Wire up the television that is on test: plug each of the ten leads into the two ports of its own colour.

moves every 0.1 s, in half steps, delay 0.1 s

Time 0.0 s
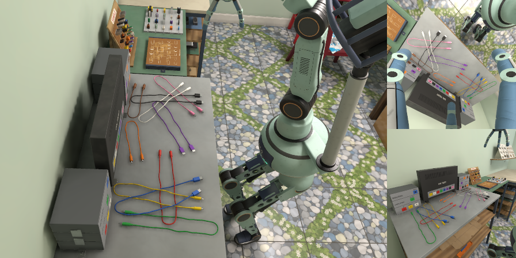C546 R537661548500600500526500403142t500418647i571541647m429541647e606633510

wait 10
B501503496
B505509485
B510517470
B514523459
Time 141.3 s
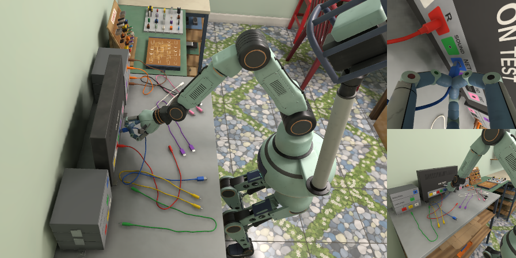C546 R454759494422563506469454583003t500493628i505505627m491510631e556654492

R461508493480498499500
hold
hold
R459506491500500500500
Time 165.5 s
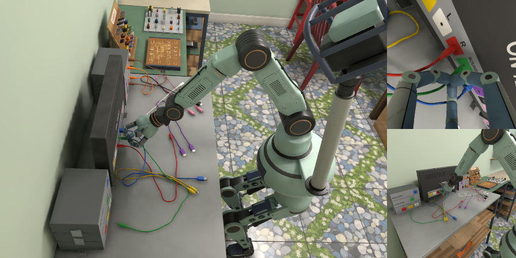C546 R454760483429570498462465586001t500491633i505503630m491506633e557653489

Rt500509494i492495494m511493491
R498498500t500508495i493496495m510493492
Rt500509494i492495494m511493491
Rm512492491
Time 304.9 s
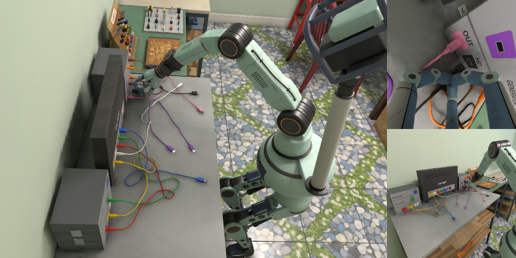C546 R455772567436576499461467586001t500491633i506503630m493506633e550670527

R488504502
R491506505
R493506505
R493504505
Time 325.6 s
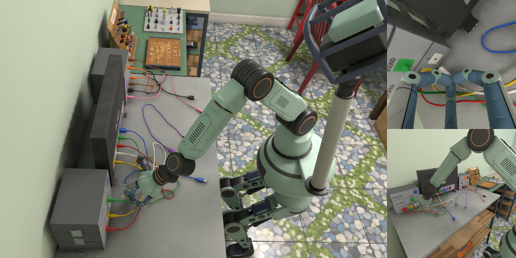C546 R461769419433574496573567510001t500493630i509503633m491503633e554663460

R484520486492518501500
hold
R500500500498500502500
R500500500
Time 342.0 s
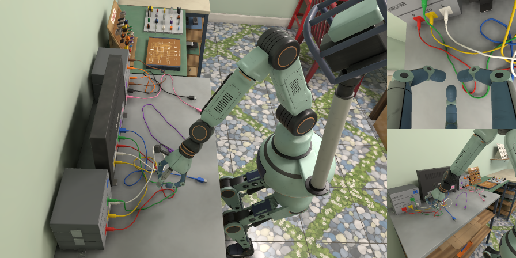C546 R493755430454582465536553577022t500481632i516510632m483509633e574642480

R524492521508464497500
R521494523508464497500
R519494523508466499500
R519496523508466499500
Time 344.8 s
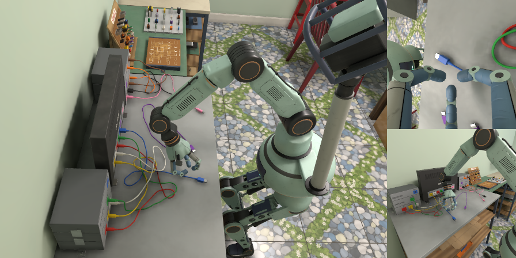C546 R518767454549585480421553532022t500481632i516510632m483509633e551659482

R500502498
R513512492
R526522485
R531524482
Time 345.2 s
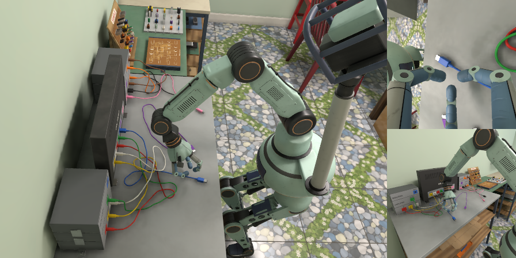C546 R520770452549585480422553532022t500481632i516510632m483509633e552659481

R531526482500502500500
R522526489
R511526495
R502520498
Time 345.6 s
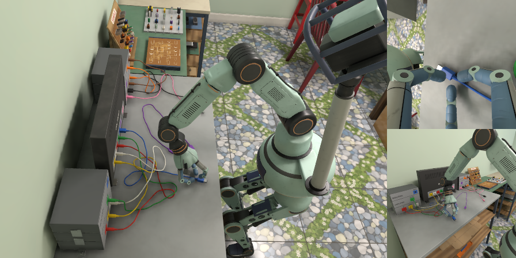C546 R525776450549585480422553533022t500481632i516510632m483509633e551659479

R500512498
R500506498
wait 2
Rt500504500i497498501m504498500
hold
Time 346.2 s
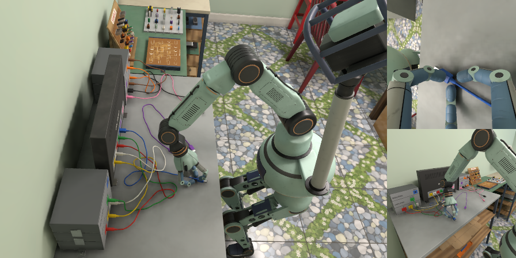C546 R525777450549585480422553533021t500481632i516509632m483509632e550660479

Rt500504500i496498501m504498500
Rt500499500i496498500m505498500
Ri495498500m500501500
Ri495498500
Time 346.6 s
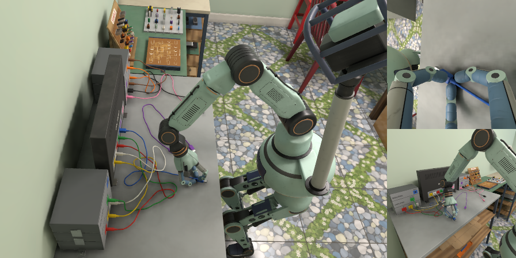C546 R525777450549585480422553533013t500483632i511506633m488507633e550660479

R500502500i496498500
Ri495497500
Ri495497500
Rt500501500i499499499m501500500
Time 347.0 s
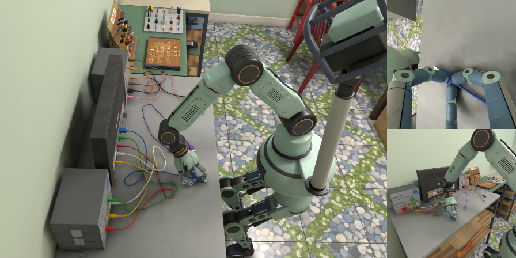C546 R525777450549585480422553533011t500482632i507504633m487507632e550660479

Rt500503499i498499497m504498498
Rt500504498i498499496m505498497
Ri496498497
Rt500503499m504498498
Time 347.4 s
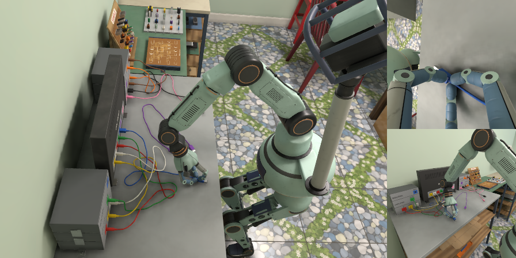C546 R525777450549585480422553533008t500484631i507503632m488506631e550660479

R500498500
R500490500
R500482500
R500476500t500501500
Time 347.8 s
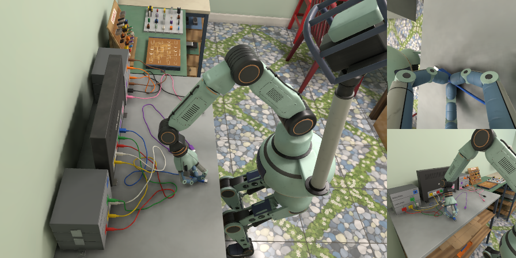C546 R525776450549585480422553533006t500486630i507503632m489506631e551659479

R500472500
R500466500t500500501i496499498m503499499
R500460500
R500458500t500500501
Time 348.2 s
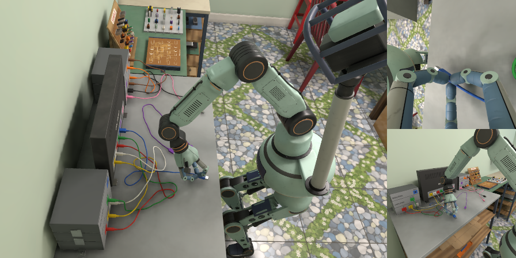C546 R525769450549585480422553533006t500486631i506503633m489505632e555655480

R498468500t500501500
hold
R500498500
Rm504499498
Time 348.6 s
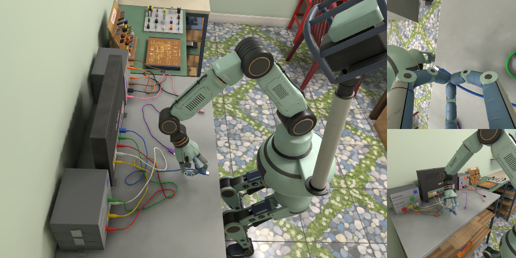C546 R525764450549585480422553533006t500487631i506503633m489506632e557654481

hold
R500512500
R500530500
R500542500
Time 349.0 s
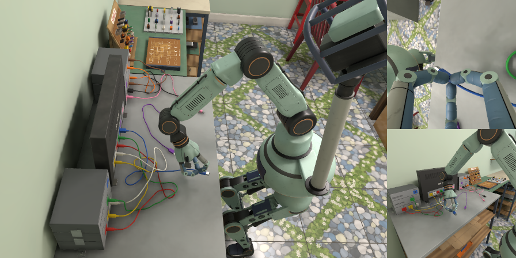C546 R525765450549585480422553533006t500487631i507503633m489506632e555655480

R500546500
R500540500
R500530500
R500522500
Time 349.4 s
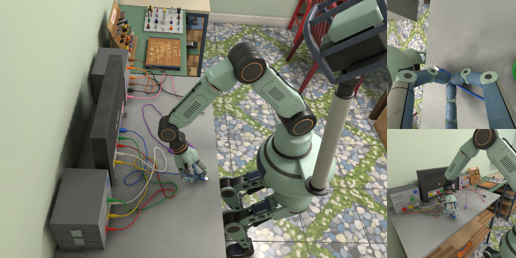C546 R525775450549585480422553533006t500487631i507503633m489506632e551659479

R500514500
R500508500i497499498m503499499
Rt500497501i502502498m499501499
Rt500495502i508506499m496503500
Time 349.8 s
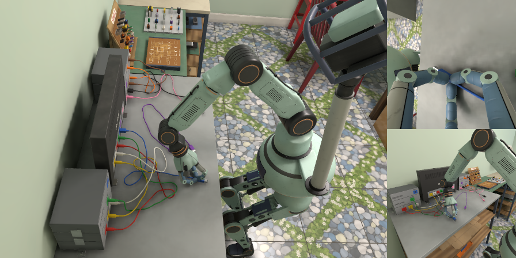C546 R525777450549585480422553533006t500487630i507503633m489506632e550660479

Rt500494502i510507499m494504500
Rt500495503m495503501
Rt500497502m496503501
Rt500499501i504503502m496502502
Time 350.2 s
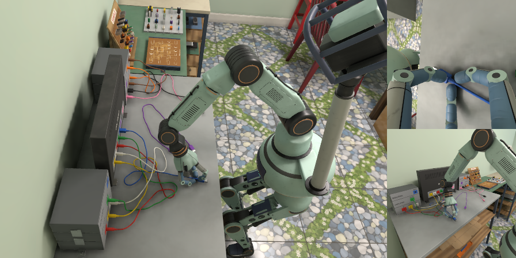C546 R525777450549585480422553533021t500481633i515508631m484509632e550660479

hold
Ri503503502m497502501
Rm498502502
Ri503503502m498503502
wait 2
R502502500
R504502501t500506499i497500501m503499501
Ri497499501m504498501
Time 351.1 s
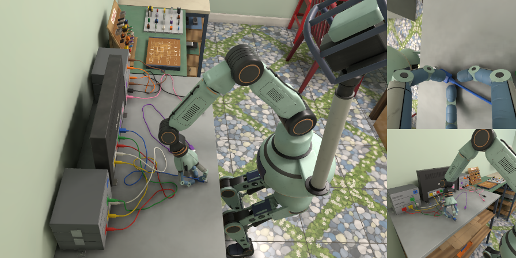C546 R525777450548585480422553533022t500482633i517509632m484509632e551660479

R504504499i496498500m504498500
Rt500499500i496498500m505497500
Ri496497500m505497500
Ri496498500m501500500
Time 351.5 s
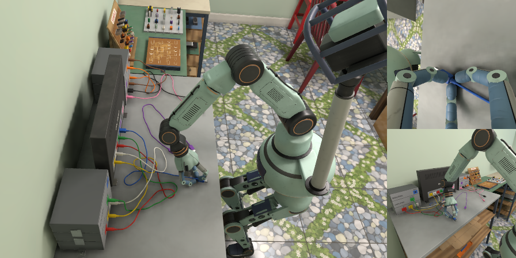C546 R526777450549585480422553533014t500484632i512507633m488507633e551660479

Ri496498500
Ri495498500
Ri499500499m502499499
Rt500503499i497498497m505497497
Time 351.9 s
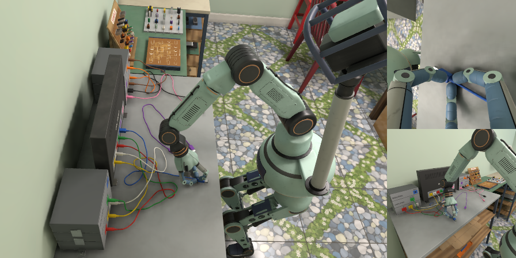C546 R526777449549585480422553533011t500483632i509505633m488507633e551660479

Rt500504498i496498496m506497496
Rm505497497
R500500500t500503499i497498498
R500494500
R502488500i497499498m504498498
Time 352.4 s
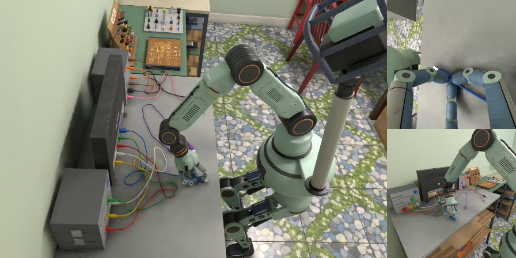C546 R526777450549585480422553533008t500485631i509504632m491505632e551660479

R502480500i497499499m503499499
R500474500t500500501
R498468500
R500462500
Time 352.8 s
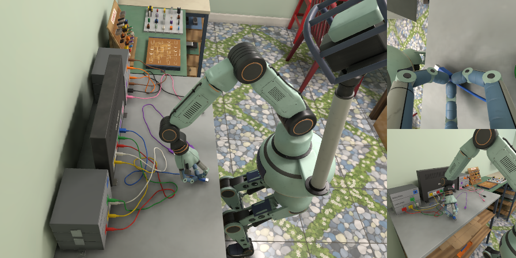C546 R526772450549585480422553533006t500486631i509504632m491505632e554657480

R500458500t500501500m503499498
R500462500
R500476500
Ri496499498m504498498
